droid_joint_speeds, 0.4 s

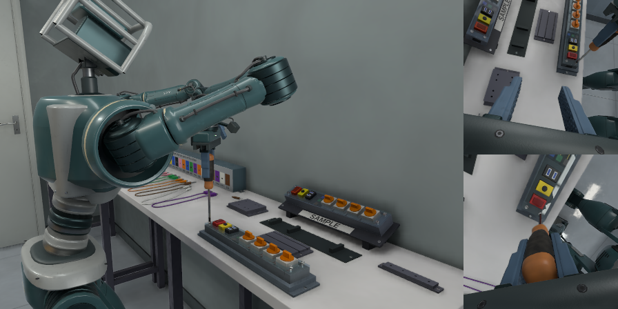R joints 117 30 -100 124 -68 81 139, 318 -70 1048, 0 0 -100, -76 -65 0, 29. L joints 102 51 -87 100 -53 69 -42, 457 105 1121, 0 -66 -75, -100 1 0, 50. Torso joints 398. Base. Camera -197 -939 1288, 56 81 -18, 82 -57 -1

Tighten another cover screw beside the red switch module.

[-0.13, 0.02, 0.19, -0.01, -0.05, 0.17, -1.61, 1.00, 0.00, 0.00, 0.00, 0.00, 0.00, 0.00, 0.00, 0.54, 0.001, 0.000, 0.000, 0.000]
